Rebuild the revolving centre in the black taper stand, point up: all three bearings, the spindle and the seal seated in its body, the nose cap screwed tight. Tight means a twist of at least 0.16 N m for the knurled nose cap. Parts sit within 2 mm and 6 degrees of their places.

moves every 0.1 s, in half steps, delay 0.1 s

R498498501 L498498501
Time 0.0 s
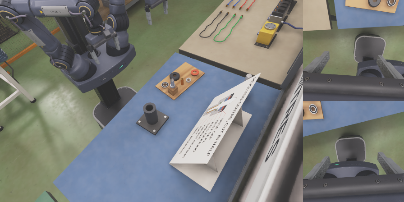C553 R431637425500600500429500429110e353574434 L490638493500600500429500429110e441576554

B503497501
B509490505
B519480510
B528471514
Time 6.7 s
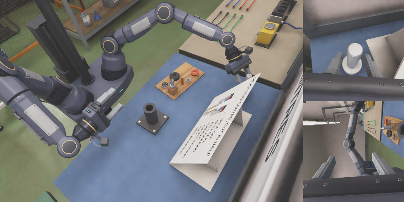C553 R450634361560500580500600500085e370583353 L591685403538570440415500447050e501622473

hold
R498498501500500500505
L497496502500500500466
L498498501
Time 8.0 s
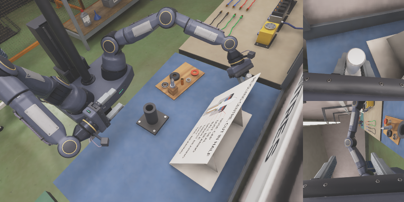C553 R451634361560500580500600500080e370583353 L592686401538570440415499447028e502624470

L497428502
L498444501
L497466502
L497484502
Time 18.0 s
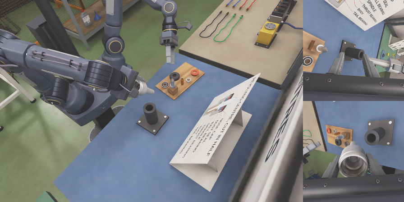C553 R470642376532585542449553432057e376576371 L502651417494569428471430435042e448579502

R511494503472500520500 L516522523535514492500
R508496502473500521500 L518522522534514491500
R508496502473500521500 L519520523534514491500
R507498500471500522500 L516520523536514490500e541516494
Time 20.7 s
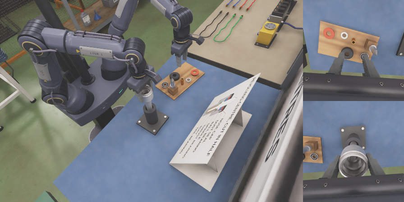C553 R474656376501600500440500420057e397579384 L516665432500600500440500420042e471588493

R498554501
R497548499
R494538499
R496524500
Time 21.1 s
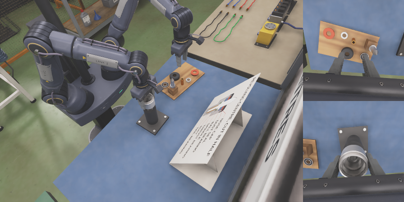C553 R474670376501600500440500420057e401581383 L516665432500600500440500420042e471588493

R497518502
R498514501
R497506499
hold
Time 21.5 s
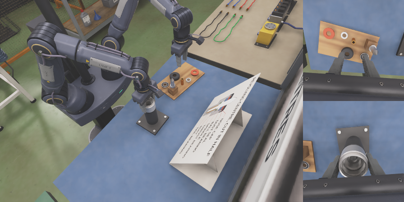C553 R474676376501600500440500420057e403582383 L516665432500600500440500420042e471588493

hold
R497498499500500500514
R497498499500500500509
hold
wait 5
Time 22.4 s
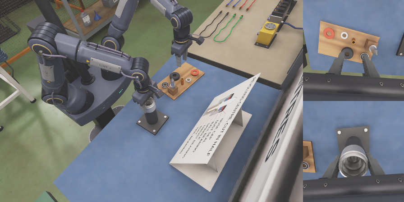C553 R474676376501600499440500420058e403582383 L516665432500600500440500420042e471588493

hold
hold
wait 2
R497470499 L497518499500500500496
R496440498 L497540499500500500490
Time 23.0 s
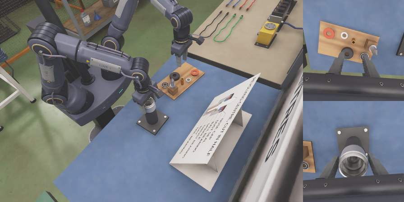C553 R474675376500600499440500420066e403582383 L516665432500600500440500420042e471588493

R495416496500496496500 L497560499
R492410491501492490505 L496572500499500498486
R486428481501484483500 L496570500e529524498
R482458471500476477503 L497560499
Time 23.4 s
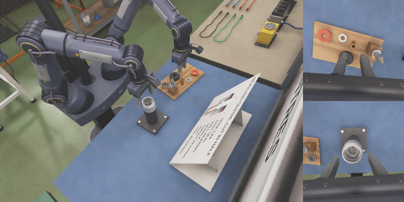C553 R473658375506600500443503418066e396579383 L516678432500600500440500420028e475590492

R480480468500474474500 L499548498
R480488468500474474500 L497538499
R480492468499474472500 L497522499
R479494470499474472500
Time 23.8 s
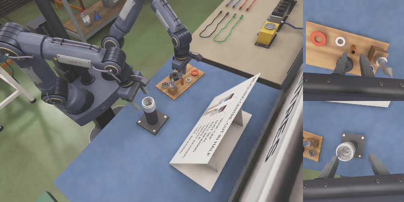C553 R469654368524597503462512408069e382575377 L516688432500600500440500420028e480594492

R479494470500472474500
R480494472500472474503
R479492470500474474500
R479492470500474474504
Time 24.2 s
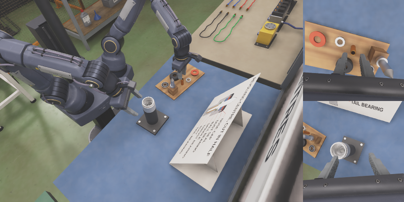C553 R466653362541591509483517403069e370575372 L516689431500600500440500420028e480595492

R479492470501472471500
R479492473501472471500
R479492473500474474500
R478490471500474474503
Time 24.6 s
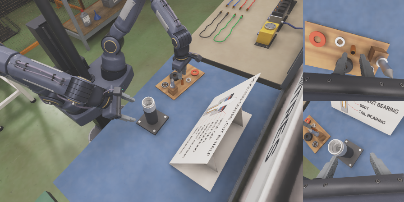C553 R462652356556581519506519402073e361576368 L516689431500600500440500420028e480595492

R479492473500474474500
R479490473499472472500
R477490474499472472500
R476490472499472472500
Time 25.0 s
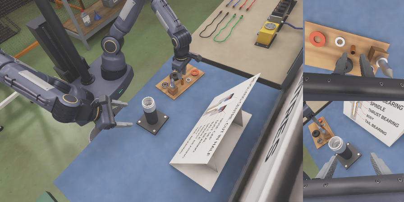C553 R458650350565569531528516405076e357576367 L516689431500600500440500420028e480595492

R476492473499474472500
R477492474499474472503
R477492474500474474500
R477490474499474475500
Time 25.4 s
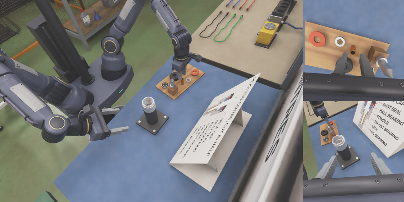C553 R453649344570555544549508413076e358578363 L516689431500600500440500420028e480595492

R480492479499478479500
R484494486499484484500
hold
R494498499501498497500
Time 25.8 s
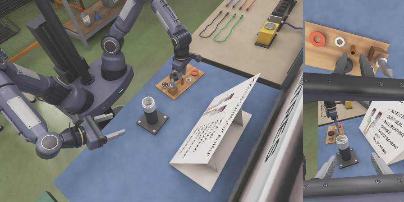C553 R449647340570546554561500421079e361580357 L516689431500600500440500420028e480595492

hold
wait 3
L499500503
hold
hold
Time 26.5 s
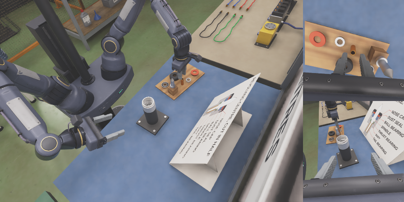C553 R449647340570546554561500421079e361580357 L516689431500600500440500420028e480595492

L500498500
hold
hold
L499514503
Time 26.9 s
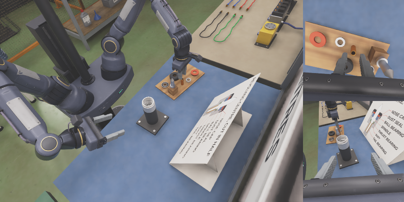C553 R449647340570546554561500421079e361580357 L516689431500600500440500420028e480595492

L499528503
L499532503
L498526501
L497516499
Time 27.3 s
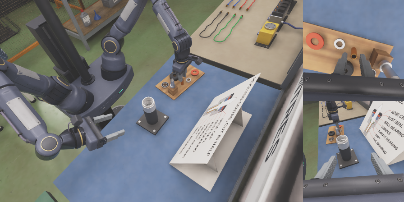C553 R449647340570546554561500421079e361580357 L516694432500600500440500420028e482596491

hold
hold
L499498503500500500480
hold
hold
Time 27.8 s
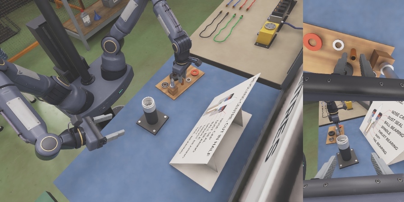C553 R449647340570546554561500421079e361580357 L516696432500600500440500420028e483597491

hold
hold
hold
L498496501
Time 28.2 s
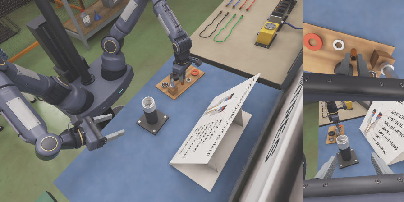C553 R449647340570546554561500421079e361580357 L516696432500600500440500420015e483597491

L498480501
L498460501
L498442501
L498434501
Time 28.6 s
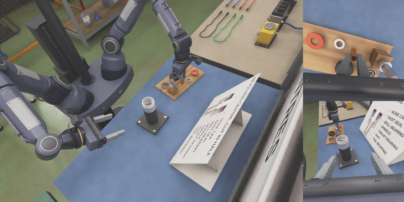C553 R449647340570546554561500421079e361580357 L516692432500600500440500420015e481596491

L498442501
L498456501
L498476501
hold
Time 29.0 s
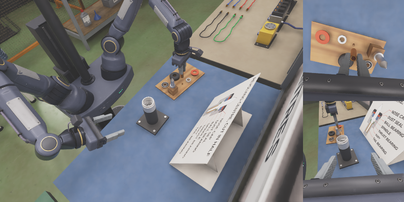C553 R449647340570546554561500421079e361580357 L516680432500600500440500420015e476591492

hold
hold
L498472501e496498505
L495444496
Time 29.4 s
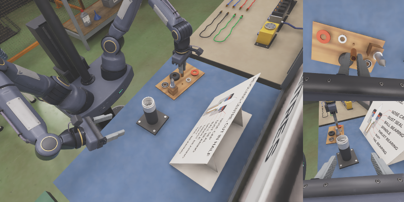C553 R449647340570546554561500421079e361580357 L516679432500600500440500420015e476591492

L482426478
L465422458
L451434439
L440450426
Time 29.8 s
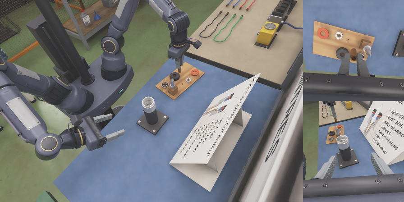C553 R449647340570546554561500421079e361580357 L510662423500600500440500420015e472587490

L436464419
L434468419e517506455
L432470417
L436470419
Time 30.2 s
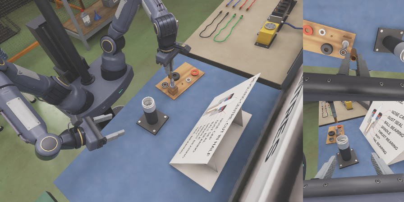C553 R449647340570546554561500421079e361580357 L497655406500600500440500420015e474588481

L435470418
L432470417
L435476421
R499498503 L434484419
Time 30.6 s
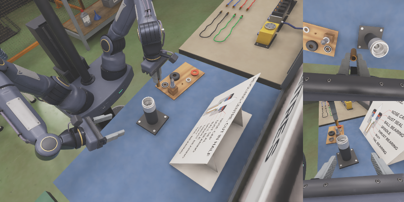C553 R449647340570546554561500421079e361580357 L485650391500600500440500420015e475589470

L442512428e505520429
L454538444
L474554469
L490550492
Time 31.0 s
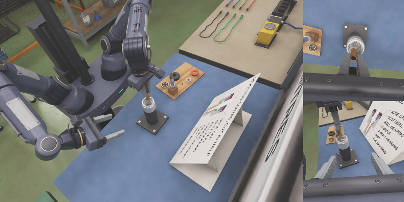C553 R449647340570546554561500421079e361580357 L474654377500600501440501420015e476592456

L499530503
L500510504
hold
hold
hold
